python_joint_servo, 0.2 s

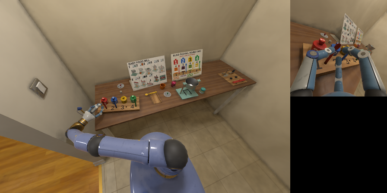R joints -72 91 -32 38 -49 89 -150, 542 381 129, 75 -66 -3, -66 -75 4, 24, tips 0 -20 147, 17 10 146, -18 10 147. Torso joints 566. Base. Head -14 50. Camera 15 133 786, 62 -16 -77, -24 -97 0
arm.servo_j([-1.257, 1.591, -0.561, 0.664, -0.855, 1.557, -2.618])
arm.gripper.move(0.024)
arm.move_thumb(0.000, -0.020, 0.147)
arm.move_index(0.017, 0.010, 0.146)
arm.move_middle(-0.018, 0.010, 0.147)
torso.move(0.566)
base.move(0.000, 0.000, 0.000)
head.move(-0.245, 0.873)

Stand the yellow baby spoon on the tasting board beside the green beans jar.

arm.servo_j([-1.257, 1.588, -0.562, 0.662, -0.856, 1.560, -2.622])
arm.move_middle(-0.017, 0.010, 0.147)
